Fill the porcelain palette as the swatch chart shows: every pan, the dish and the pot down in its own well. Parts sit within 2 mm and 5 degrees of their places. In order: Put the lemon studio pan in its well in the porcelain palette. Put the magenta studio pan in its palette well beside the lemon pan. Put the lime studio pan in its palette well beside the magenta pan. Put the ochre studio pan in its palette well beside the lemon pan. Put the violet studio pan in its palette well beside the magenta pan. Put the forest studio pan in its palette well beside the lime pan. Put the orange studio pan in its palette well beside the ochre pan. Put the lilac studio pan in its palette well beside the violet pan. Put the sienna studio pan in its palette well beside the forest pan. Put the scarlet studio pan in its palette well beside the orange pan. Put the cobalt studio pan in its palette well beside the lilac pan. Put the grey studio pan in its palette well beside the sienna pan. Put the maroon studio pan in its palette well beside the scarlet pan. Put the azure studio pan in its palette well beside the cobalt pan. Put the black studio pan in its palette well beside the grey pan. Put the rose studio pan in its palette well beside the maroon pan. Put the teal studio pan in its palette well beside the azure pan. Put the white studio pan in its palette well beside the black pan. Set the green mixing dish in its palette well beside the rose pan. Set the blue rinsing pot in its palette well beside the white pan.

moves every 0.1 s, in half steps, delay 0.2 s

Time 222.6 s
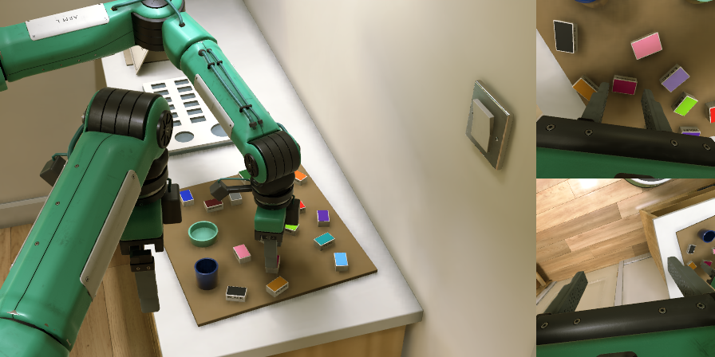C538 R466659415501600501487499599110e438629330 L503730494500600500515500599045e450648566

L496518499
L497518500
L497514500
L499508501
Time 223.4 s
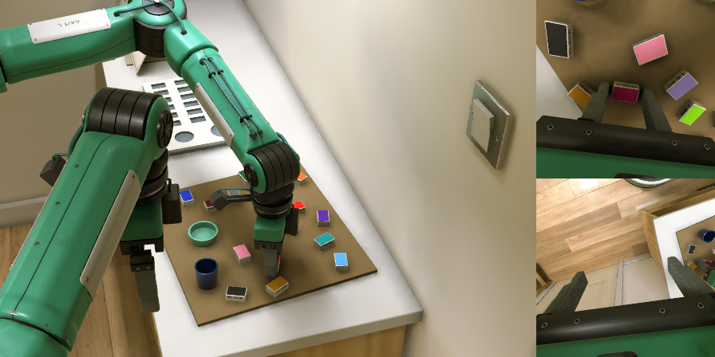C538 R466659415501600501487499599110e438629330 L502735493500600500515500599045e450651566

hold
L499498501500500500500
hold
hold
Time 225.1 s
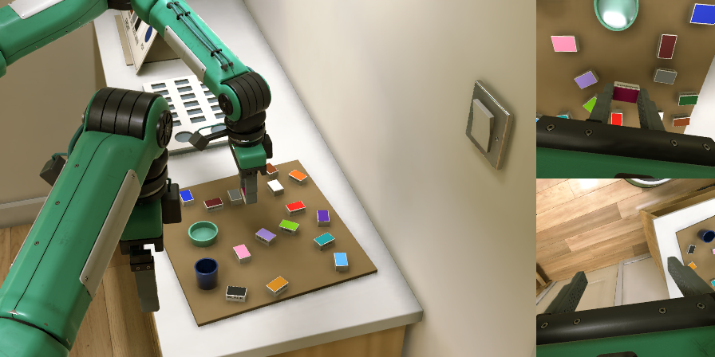C538 R466659415501600501487499599110e438629330 L490722529501600499471501596033e428641596

L453500631500450500500e403502563
L451500632500450500500e406510555
L451498629501450501500e407514547
L453498631501448501500e408514540
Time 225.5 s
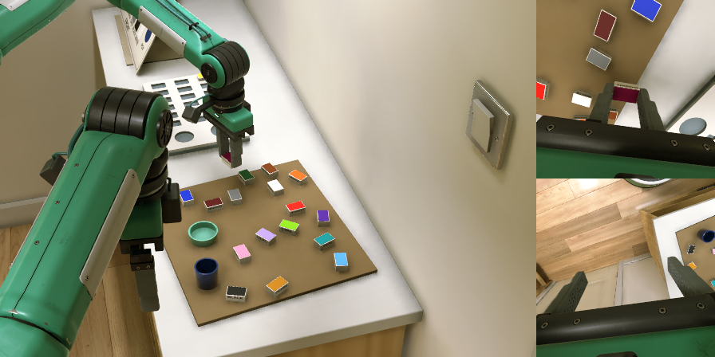C538 R466659416501600501487499599110e438629330 L480722557501600500438501578033e408642612

L453498631500448500500e408520535
L453498631500450500500e412518527
L451498632501450501500
L453498631501450501500
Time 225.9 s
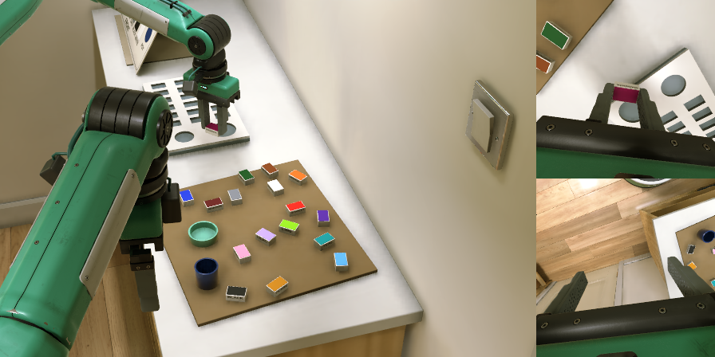C538 R466659416501600501487499599110e438629330 L471722585501600499413501550033e387645622

L453498631500448500500
L451500629500448500500
L453500628501450501500
L454500626501450501500
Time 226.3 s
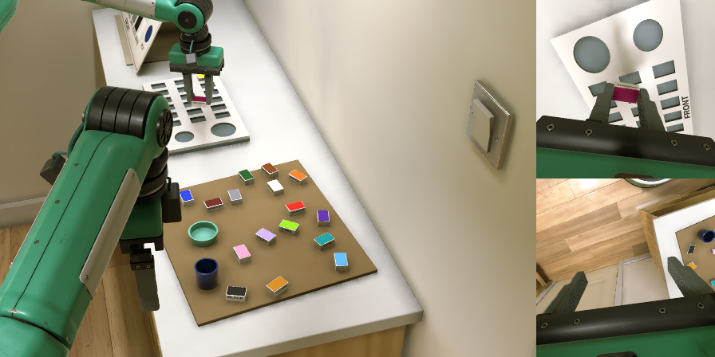C538 R466659416501600501487499599110e438629330 L461722613501600499401501515033e369650625

L459504615503456500500
L463508599501464499500
L470516579501478499500e496500499
L478522559e507498498
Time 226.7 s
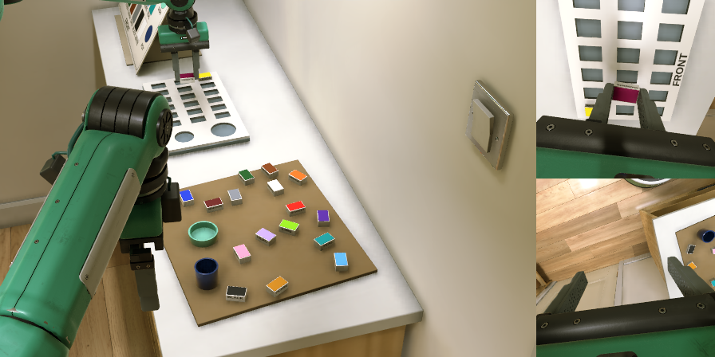C538 R466659416501600501487500599110e438629330 L452723639500600499402500480033e360653626

L488524530e511496500
L495522509501500501500
L499512499
hold
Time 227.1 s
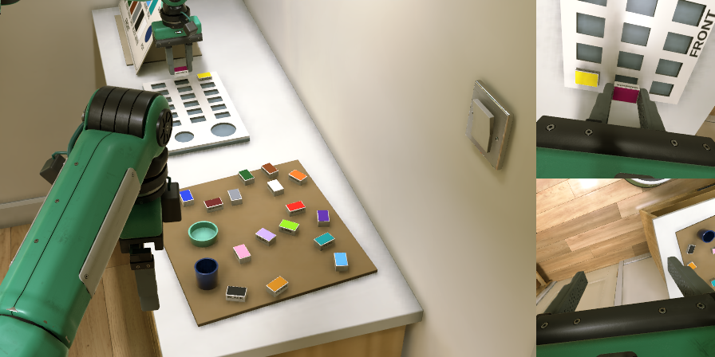C538 R466659416501600501487500599110e438629330 L448728652501600499405501470033e359654626

hold
hold
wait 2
L500496494
hold
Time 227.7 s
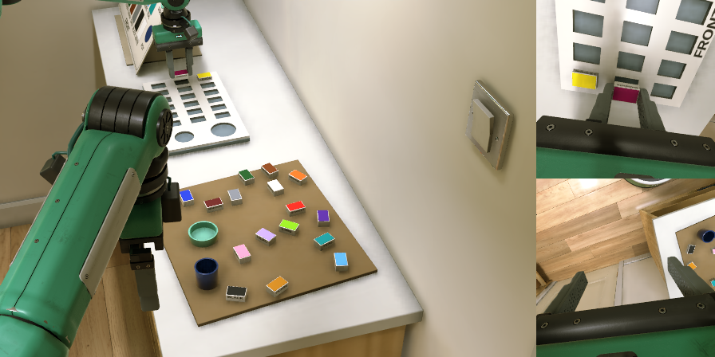C538 R466659416501600501487500599110e438629330 L448730652500600500405500470033e360653626

hold
hold
L499502499
L500508497500502497500
L500510497
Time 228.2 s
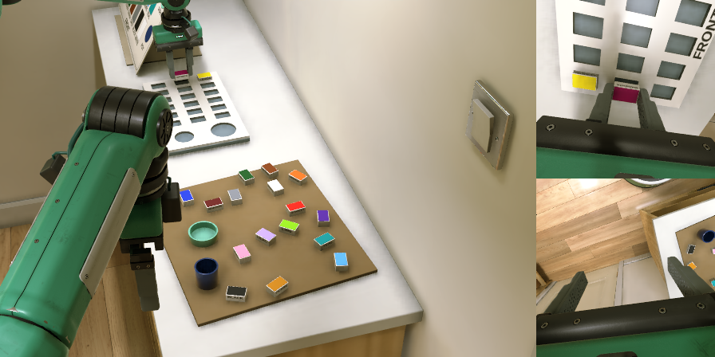C538 R466659416501600501487500599110e438629330 L448729652500600500405500470033e360653626

L497508497
L499506499
L499506499
L499506499
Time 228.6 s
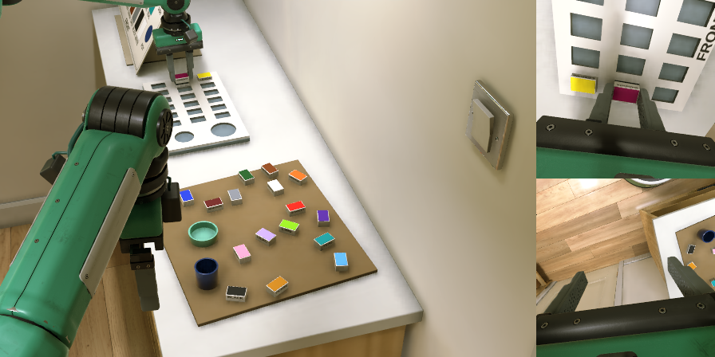C538 R466659416501600501487500599110e438629330 L448732652501600500404501471033e360654626

L497508497
hold
hold
hold
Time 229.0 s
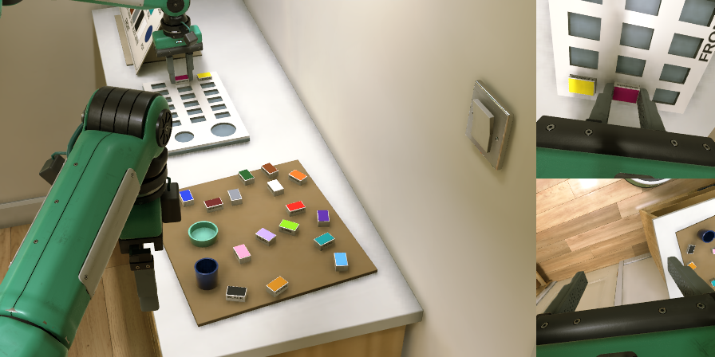C538 R465659416501600501487500599110e438629330 L448733652501600500404501471033e360654626

L499498499500500500510
L499498499500500500509
hold
hold
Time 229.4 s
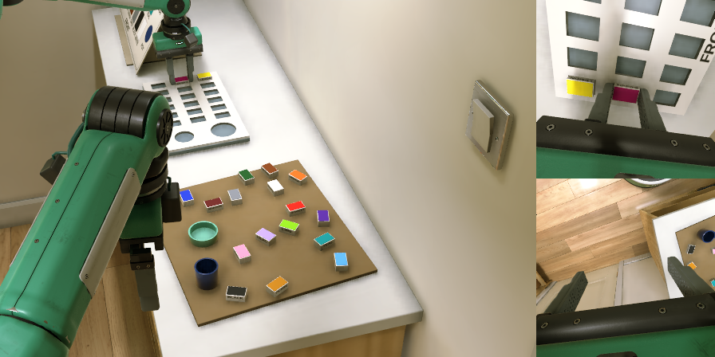C538 R466659416501600501487500599110e438629330 L448734652501600500404501471044e360654626

hold
hold
L500482497
L501468493
L509456476
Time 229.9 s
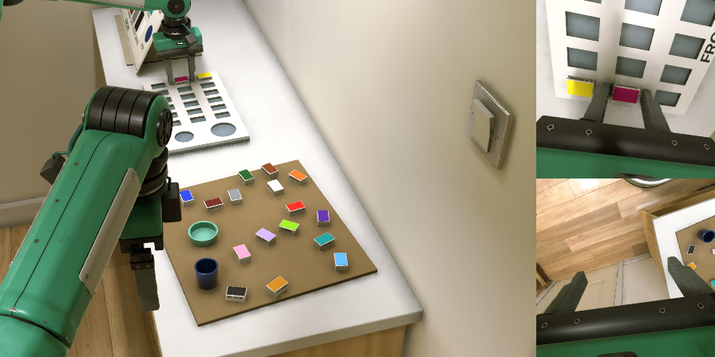C538 R466659416501600501487500599110e438629330 L448734652501600500404501471042e360654626

L521454451500504500500
L537464419500512500500
L548476395500516500500
L555488382500518500500
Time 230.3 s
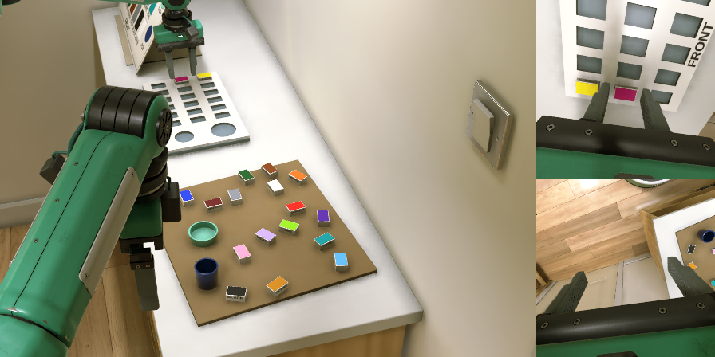C538 R465659416501600500487500599110e438629330 L451726645501600500404501473042e361653626

L556494378500520500503e561478493
L556496378500520500500
L556494378500520500500
L556498375500520500500
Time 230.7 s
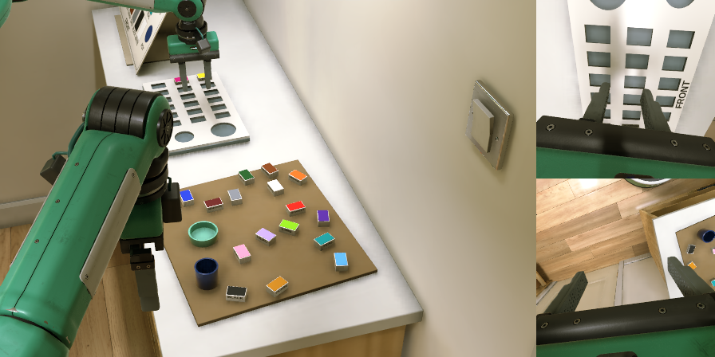C538 R466659416501600500487500599110e438629330 L461724624501600500401501484045e368651626

L556498378499520499500e586482478
L556498378499520499500e592476471
L556496378500520500500
L555496376500520500500
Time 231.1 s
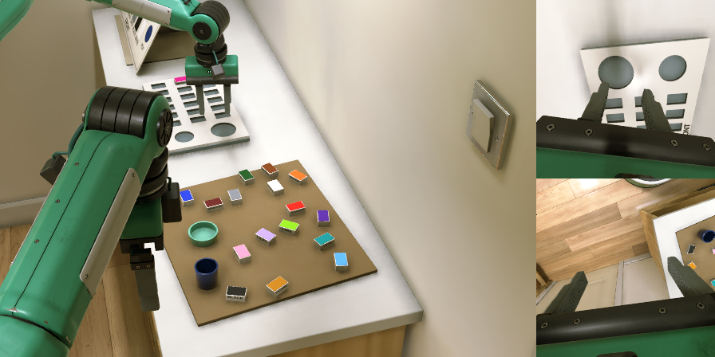C538 R466659416501600500487500599110e438629330 L473724598501600500400501499045e384647622

L556498375499520499500
L558498376499520499500e600490445
L556498378500520500500e598488438
L555496379500520500500e596492431
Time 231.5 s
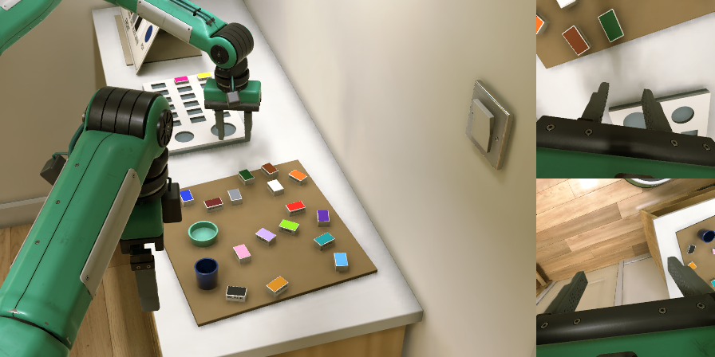C538 R466659416501600501487500599110e438629330 L485724572501600500401501513045e404644614

L555498379499520499500e593500426
L555498379500520497500e586500422
L552500385500520497500e583508416
L547504393500518500500e575512416
